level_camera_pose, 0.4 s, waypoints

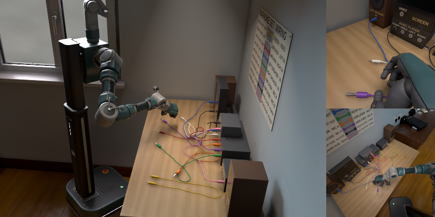R 54 907 1666, -16 86 48, 94 -1 33, 13, tips 17 27 106, 18 67 108, 6 44 74, -10 40 66, -21 40 59. Base. Camera 1767, 1 46 89, 100 -2 0
R514727667484586548594499533013t500500500i500500500m500500500r500500500l500500500 B500500500

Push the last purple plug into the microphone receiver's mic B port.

R507740674471587541581499559013m499500500r500500499l500500499
